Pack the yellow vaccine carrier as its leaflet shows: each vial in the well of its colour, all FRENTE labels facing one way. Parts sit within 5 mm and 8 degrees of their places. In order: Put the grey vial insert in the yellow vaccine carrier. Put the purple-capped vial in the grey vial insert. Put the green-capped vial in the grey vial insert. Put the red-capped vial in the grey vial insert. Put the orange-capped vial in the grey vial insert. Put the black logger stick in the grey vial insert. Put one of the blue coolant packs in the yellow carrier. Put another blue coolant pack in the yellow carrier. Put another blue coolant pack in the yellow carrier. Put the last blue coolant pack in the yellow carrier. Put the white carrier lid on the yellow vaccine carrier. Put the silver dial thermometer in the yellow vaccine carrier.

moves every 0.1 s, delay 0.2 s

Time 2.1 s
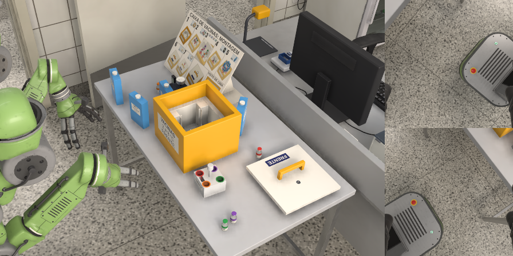C543 R441765483505582557600496496126t518426647i518574647m482574647r482426647e379749413 L409778549537592484463499407126t518574647i518426647m482426647r482574647e349754499

hold
R500500500498501498500t500506500i500494500m500494500r500506500
R499500500496501496500t500512500i500489500m500489500r500511500
R499500500493502492500t500505501i500493502m500493502r500507502
R499499501490504489500t500515503i500477504m500477504r500523504
R499499501489504488500t500500499i500498499m500498499r500502499
R499498501492503490500i500502498m500502498r500498498
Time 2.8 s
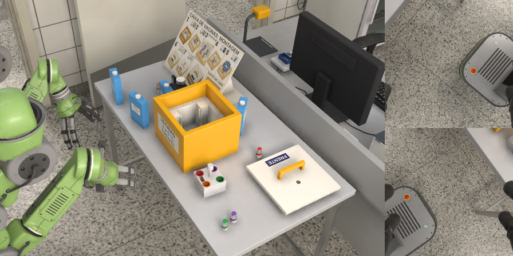C543 R441765483513585551599488494114t518435648i518565648m482565648r482435648e381749409 L409778549537592484463499407126t518574647i518426647m482426647r482574647e349754500

R499499500495502494500t500496498i500508497m500508497r500492497
Rt500509502i500487501m500487501r500513501
R500500500t500523502i500466500m500466500r500534500
Rt500499499i500503499m500503499r500497499
hold
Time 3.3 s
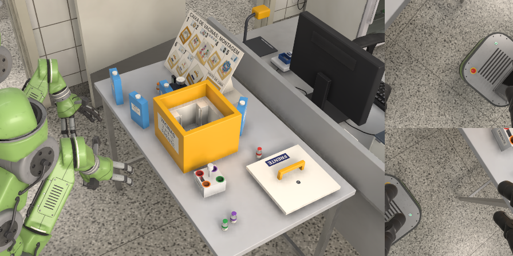C543 R441765483525588541597476492095t518442648i518554648m482554648r482446648e391749402 L409778549537592484463499407126t518574647i518426647m482426647r482574647e349754500

hold
hold
hold
Le501504502
hold
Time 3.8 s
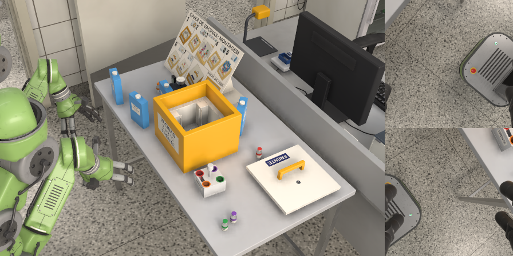C543 R441765483525588541597476492107t518438646i518561647m482561647r482439647e391749402 L409778549537592484463499407126t518574647i518426647m482426647r482574647e349754500

hold
hold
hold
B501501500
B506505500
B514513500
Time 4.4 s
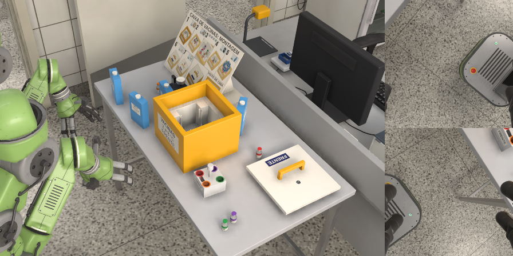C543 R441765483525588541597476492107t518438646i518562647m482562647r482438647e391750402 L409778549537592484463499407126t518574647i518426647m482426647r482574647e349755500

B524522501
B533530501
B540536501
B545542501
B549545501
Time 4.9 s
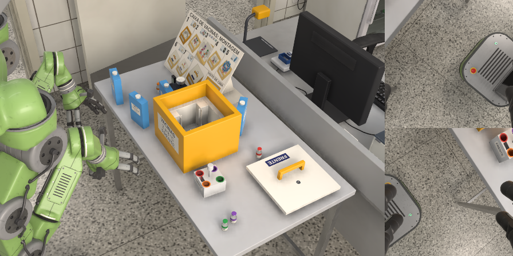C543 R445765496525588541597476492107t518438646i518562647m482562647r482438647e395750414 L413778562537592485463500407126t518574647i518426647m482426647r482574647e353755511

B551547501
B551546501
B549545502
B545541502
B540536501
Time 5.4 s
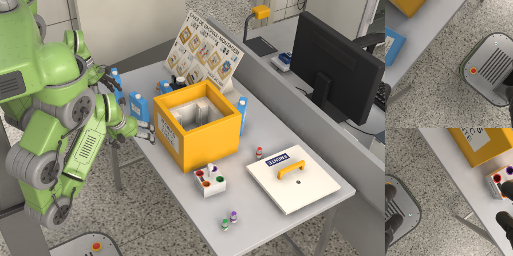C543 R456765530525588541597476493107t518438646i518562647m482562647r482438647e405750445 L423778595537592485463499407126t518574647i518426647m482426647r482574647e363755543

B533530500
B525523500
B515514501
R498499496
hold
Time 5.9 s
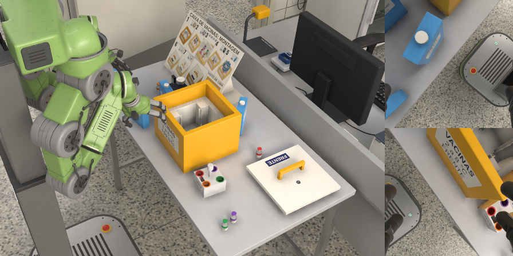C543 R463765554524588541597476493107t518438646i518562647m482562647r482438647e413750470 L430778619537592484464499407126t518574647i518426647m482426647r482574647e371755567

hold
hold
hold
hold
R508501507
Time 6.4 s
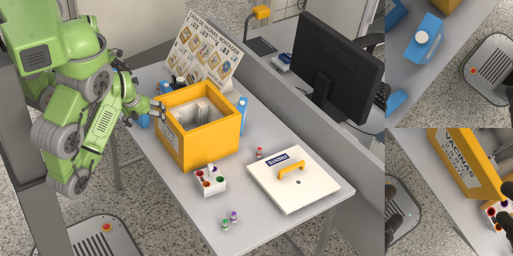C543 R463765553525588541597476493107t518438646i518562647m482562647r482438647e414750472 L430778618537592485464499407126t518574647i518426647m482426647r482574647e371755569

R515502511499499500500
R527504519496497501500
R537505526493495501500
R545505531490493501500
R549506533488491502500
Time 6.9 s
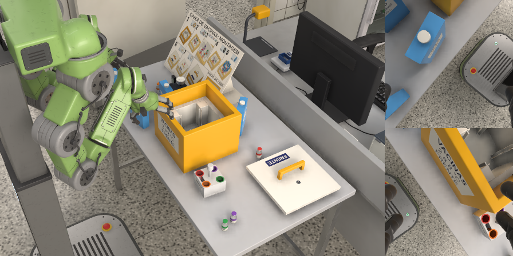C543 R471766559522589539597477497107t518438646i518562647m482562647r482438647e417752481 L430778619537592485464499407126t518574647i518426647m482426647r482574647e371755569

R552506528487490503500e549491558
R554506519487489503500e547487549
R553507500487489503500
R549508481487488504500
R539508463488488504500
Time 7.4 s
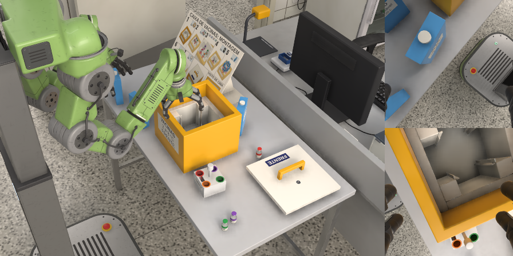C543 R497770572512597521597484518107t518438646i518562647m482562647r482438647e440749509 L430778619537592485464499407126t518574647i518426647m482426647r482574647e371755569

R531508453488489504500
R523515449490491504500
R519523451492493503500
R515535458495496502500
R512544466497498500500
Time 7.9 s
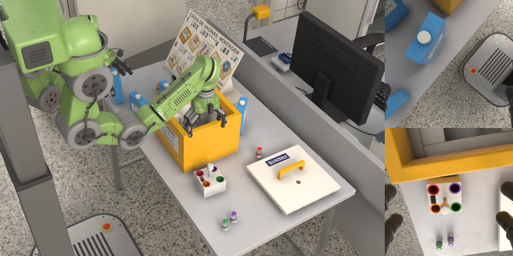C543 R514776551501600503592498538107t518438646i518562647m482562647r482438647e452742513 L430778619537592485464499407126t518574647i518426647m482426647r482574647e371754569

R508551475
R505554483
R502555489
R500552493
R499540497
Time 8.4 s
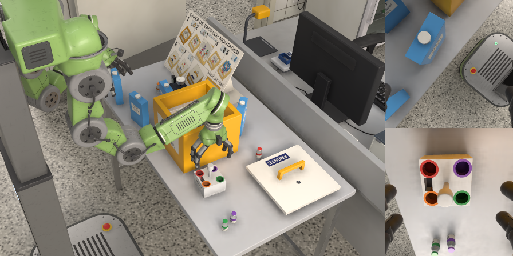C543 R519800537499600499591501541107t518438646i518562647m482562647r482438647e451754509 L430778619537592485464499407126t518574647i518426647m482426647r482574647e371754569

R499527499
R499513500
R498505500
hold
hold
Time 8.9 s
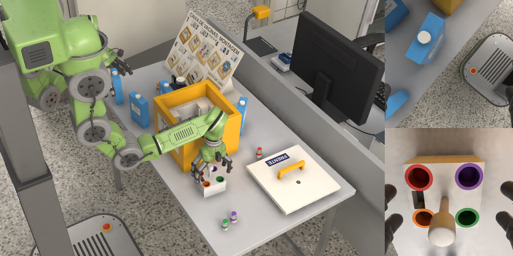C543 R520815536500600499591501541107t518438646i518562647m482562647r482438647e449759507 L430778619537592485464499407126t518574647i518426647m482426647r482574647e371754569

hold
hold
R499499499
hold
hold
R499499499
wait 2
R498502498t500507500i500495500m500495500r500505500
R496506497501501500500t500513500i500489500m500489500r500511500
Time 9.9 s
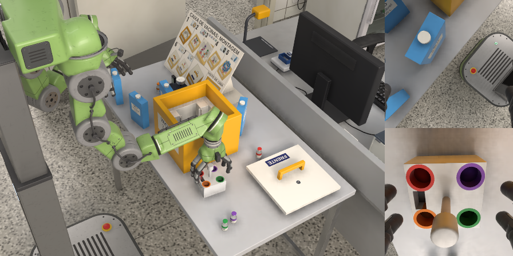C543 R519815536500600499591500541107t518438646i518562647m482562647r482438647e448759507 L430778619537592485464499407126t518574647i518426647m482426647r482574647e371754569

R497510497t500512500i500488500m500488500r500512500
R499513498t500507500i500488500m500488500r500512500
R499512499t500503500i500495500m500495500r500505500
R498511500t500496501i500495500m500495500r500505500
R498508500t500507501i500481499m500480499r500520499
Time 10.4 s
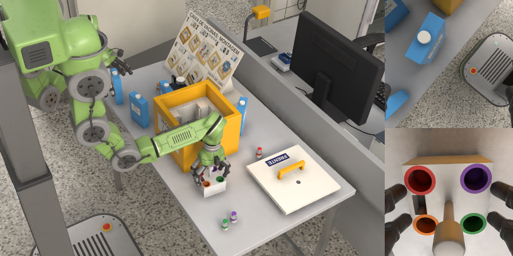C543 R519819535500600500592500540086t518449646i518551646m482551646r482449647e447760506 L430778619537592485464499407126t518574647i518426647m482426647r482574647e371754569

Rt500518500i500467496m500467496r500533496
R498502499t500522499i500463495m500463495r500539494
hold
R498500499
R498492499
R499481500
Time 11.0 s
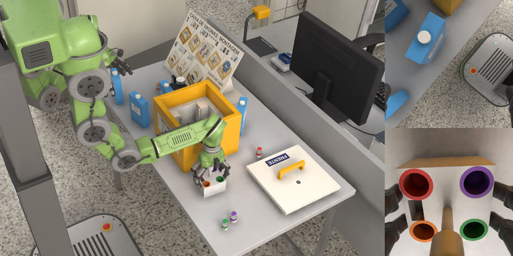C543 R519821535500600500592500540083t518449647i518548646m482548646r482450646e447760506 L430778619537592485464499407126t518574647i518426647m482426647r482574647e371754569

R501464500
R501453500
R503444501501500500500
R506442503
R510441504501499500500
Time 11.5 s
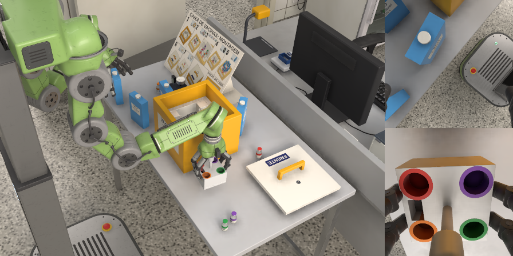C543 R519807535500600501592499540083t518449647i518548647m482548646r482449646e448758507 L430778619537592485464499407126t518574647i518426647m482426647r482574647e371754569

R516444506
R525449511501498500500
R531456517
R524462529501498500500
R510465540502498499500
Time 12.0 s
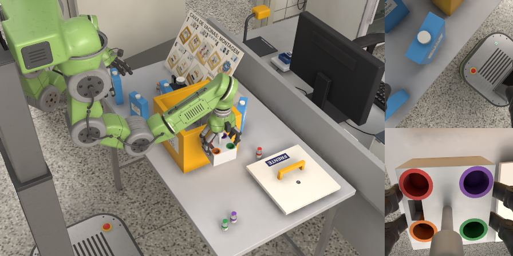C543 R528779539501600503591498542083t518449647i518548647m482548646r482449646e458746510 L430778619537592485464499407126t518574647i518426647m482426647r482574647e371754569

R493468545
R480469546502499499500
R473472545502498499500
R470475544502498499500
R468480545
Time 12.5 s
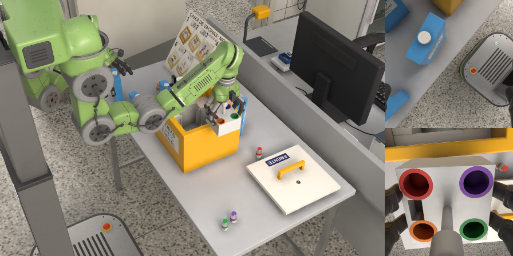C543 R528763560501600505590497544083t518449647i518548647m482548646r482449646e466731520 L430778619537592485464499407126t518574647i518426647m482426647r482574647e371754569

R468486545502499500500
R468500544502498500500e485481511 Le500501501
R470516540502498500500
R476534532
R483546522502499500500
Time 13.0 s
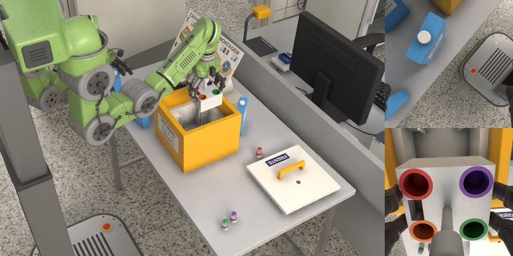C543 R513758583502600507588495546083t518449647i518548647m482548646r482449646e460723528 L430778619537592485464499407126t518574647i518426647m482426647r482574647e371755569

R491552511
R495550504
R498540500
R499527499
R500514498
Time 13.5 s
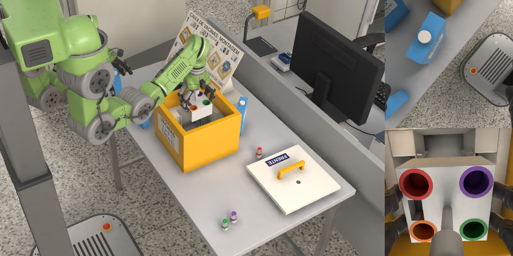C543 R507781592502600508588495547083t518449647i518547647m482548646r482449646e456731530 L430778619537592485464499407126t518574647i518426647m482426647r482574647e371755569

hold
hold
hold
hold
hold
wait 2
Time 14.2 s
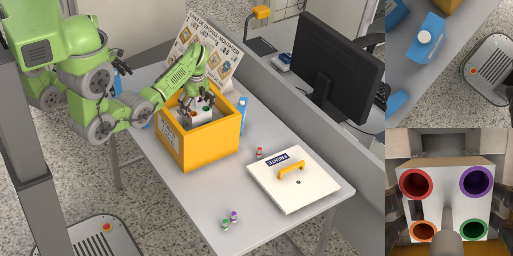C543 R507786592502600509588494547083t518449647i518547647m482548646r482449646e455735529 L430778619537592485464499407126t518574647i518426647m482426647r482574647e371755569

R500497498
R501496498
R501498499
R500502499
R499504499
R499504499
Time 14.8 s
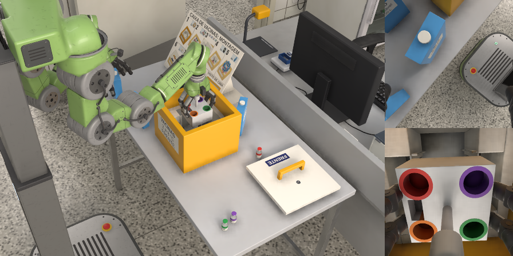C543 R507786592502600509588494547083t518449647i518547647m482548646r482449646e456735529 L430778619537592485464499407126t518574647i518426647m482426647r482574647e371755569

R499503497
R498502495
R498503496
R499505500499500500500
R500509501497500500500
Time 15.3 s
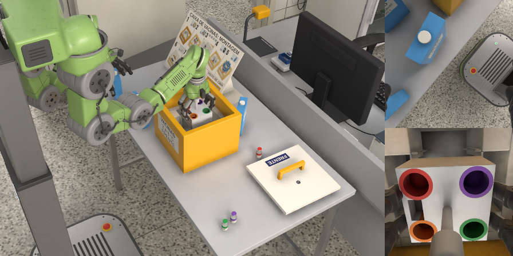C543 R507788591502600509588494547083t518449647i518548647m482548646r482449646e455736528 L430778619537592485464499407126t518574647i518426647m482426647r482574647e371755569

R501512502496500501500
R501515503495500501500
R501519503495500501500
R500523502e504508507
R499526500
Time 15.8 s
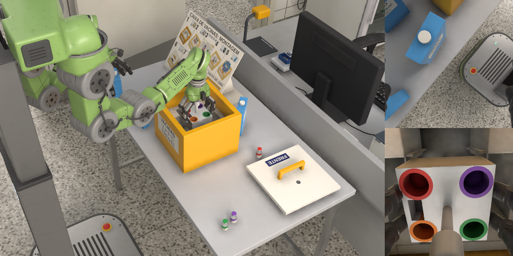C543 R507794592501600502588498547083t518449647i518548647m482548646r482449646e457736531 L430778619537592485464499407126t518574647i518426647m482426647r482574647e371755569

R499527499
R499527498
R499524499
R499520499
R500514500
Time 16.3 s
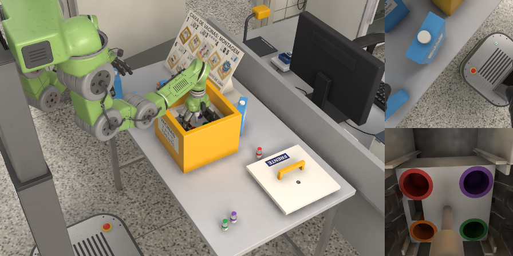C543 R507808592500600500588500547083t518449647i518548647m482548646r482449646e458740533 L430778619537592485464499407126t518574647i518426647m482426647r482574647e371755569

R500510500
R500505499
R499503499
hold
hold
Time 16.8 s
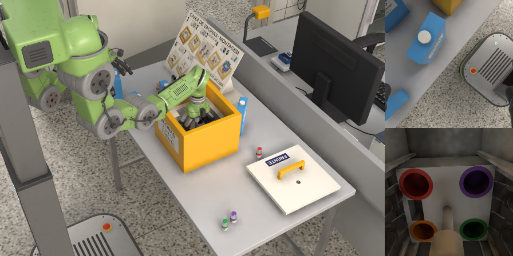C543 R508815592500600501588499547083t518449647i518548647m482548646r482449646e458742533 L430778619537592485464499407126t518574647i518426647m482426647r482574647e371755569

hold
Rt500511500i500482499m500482499r500520499
R500498498t500501500i500500501m500500501r500500501
Rt500499500i500501500m500501500r500499500
Rt500498500i500501500m500501500r500499500
Rt500498500i500501500m500501500r500499500
R499498499t500498500i500502500m500502500r500498500
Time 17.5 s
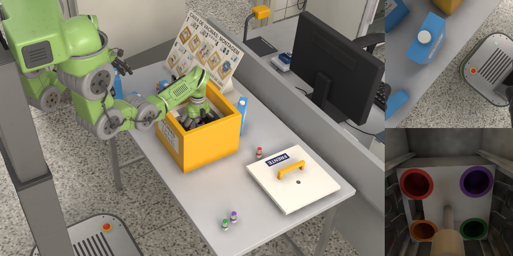C543 R508815592500600501588499547087t518447647i518550647m482550647r482447647e458742533 L430778619537592485464499407126t518574647i518426647m482426647r482574647e371755569

R499492499t500495500i500508500m500507500r500494500
R499486499t500497500i500506500m500506500r500495500
R500481500r500498500
R500482500
R500489499
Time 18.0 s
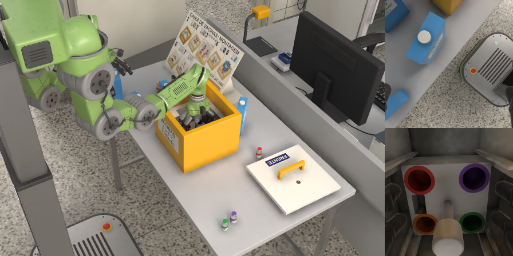C543 R508811592501600501588499548098t518442647i518556647m482556647r482442647e458741533 L430778619537592485464499407126t518574647i518426647m482426647r482574647e371755569

R500496499
Rt500500499
hold
R499498499t500503500i500498500m500498500r500503500
R499491499t500508500i500493500m500492500r500509500
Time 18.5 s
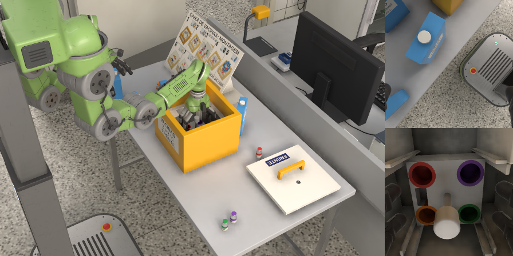C543 R508808592500600501588499547098t518443647i518556647m482557647r482443647e458740533 L430778619537592485464499407126t518574647i518426647m482426647r482574647e371755569

R499482499t500512500i500489500m500489500r500512500
R500468497i500489500m500489500r500512500
R501459494t500506500i500489500m500489500r500512500
R503453490499501500500t500504500i500489500m500488500r500512500
R504452486498502500500t500504500i500489500m500488500r500512500
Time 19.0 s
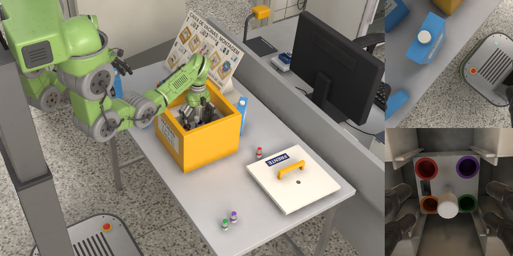C543 R508801592501600501588499547077t518454647i518547647m482547647r482454647e458738532 L430778619537592485464499407126t518574647i518426647m482426647r482574647e371755569

R506454479497503500500t500506500i500488500m500488500r500512500
R509459472496503500500t500509500i500488500m500488500r500512500
R512468464495504500500t500512500i500487500m500487500r500512500
R514477458495505500500t500512500i500494500m500494500r500505500e502491487
R515488454494506500500t500512500i500494500m500494500r500505500e501498485
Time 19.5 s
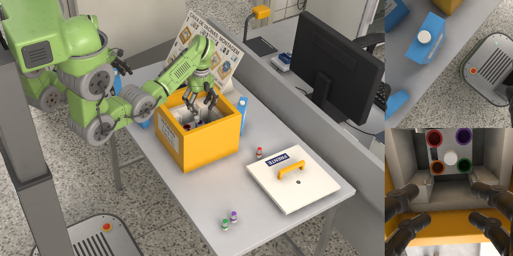C543 R511776582502600498590499544048t518464647i518528647m482528647r482473647e458729529 L430778619537592485464499407126t518574647i518426647m482426647r482574647e371755569

R516496452494506499500t500502500i500494499m500494499r500505499
R516504452494506499500t500508497i500483494m500483494r500516495
R515510452495506499500t500504500i500499500m500499500r500501500
R515514453495505499500t500507498i500493498m500494498r500506498
R515516454495505499500t500498502i500507503m500508503r500493503
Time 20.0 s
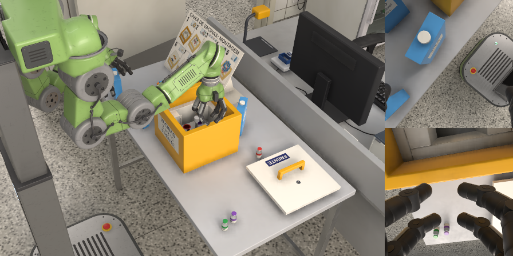C543 R519773558502599489594502535020t518478645i518514644m482513644r482486644e457728521 L430778619537592485464499407126t518574647i518426647m482426647r482574647e371755569

R514517455495505499500t500499501
R514518455495505498500r500494502
R514518455495505498500t500501500i500503500e500517489
R514519456495506498500m500501500e501518490 Le500500501
R514520456495505497500
